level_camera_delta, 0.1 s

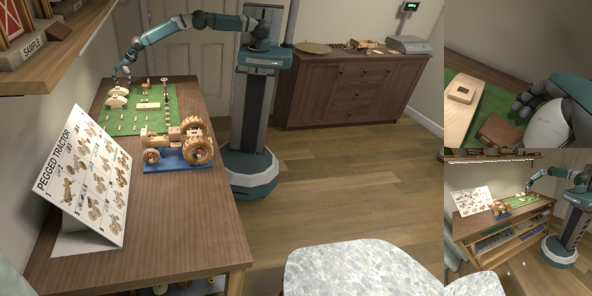R -543 649 1486, 5 98 -18, -99 7 11, 54, tips 15 12 124, 24 81 126, 6 81 125. Base. Camera 1560, 3 59 80, 100 -4 0

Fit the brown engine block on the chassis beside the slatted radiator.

R499507501500500500500t500500500i500501499m500500500 B500500500
